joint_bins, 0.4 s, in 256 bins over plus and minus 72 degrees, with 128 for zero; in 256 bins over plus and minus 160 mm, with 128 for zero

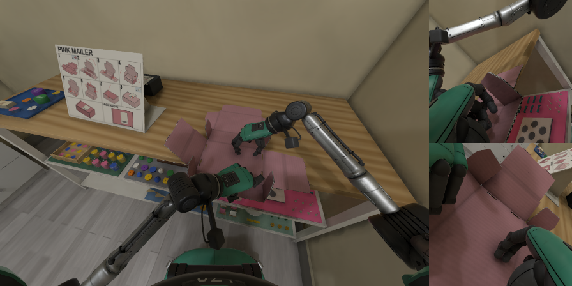R joints 37 38 -29 106 73 -82 -39, 466 -119 17, 1 0 -100, 22 97 0, 46, tips 15 14 124, 23 74 125, 6 76 125, -10 41 64, -21 40 58. L joints 6 19 -42 133 28 -60 -15, 316 -96 15, 17 -35 -92, -38 84 -39, 30, tips 17 -15 107, 16 -77 108, 7 -44 74, -10 -41 66, -21 -39 59. Torso joints 240. Base. Head 0 41. Camera 136 1 440, 66 0 -75, 0 -100 0

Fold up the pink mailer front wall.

128 128 128 128 128 128 128 117 128 128 128 128 128 128 128 128 128 128 128 128 128 128 128 141 120 130 124 131 115 132 75 128 128 128 128 128 128 128 128 128 128 128 128 128 128 128 128 128 128 128 128 128
